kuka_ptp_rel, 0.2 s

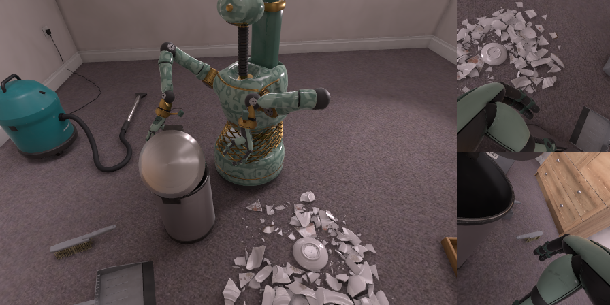R joints 144 34 22 123 63 34 -85, 418 -181 362, 0 0 -100, 100 0 0, 81, tips 13 -10 103, 18 89 104, 3 90 105. L joints 171 60 34 131 97 73 14, 387 239 497, 81 -32 -49, 21 -62 75, 40, tips 13 -13 104, 18 -65 105, 3 -66 106. Torso joints 94. Camera 825 677 1089, -52 -53 -68, -69 72 -3

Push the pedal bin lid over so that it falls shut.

R: PTP_REL {A1 -0.29, A2 0.07, A3 0.06, A4 -0.01, A5 -0.41, A6 0.09, A7 0.28}
L: PTP_REL {A1 -0.68, A2 6.44, A3 3.56, A4 2.48, A5 -2.25, A6 6.03, A7 -0.31}
L: GRIP(40.6)
SET_torso({t1 1.1})
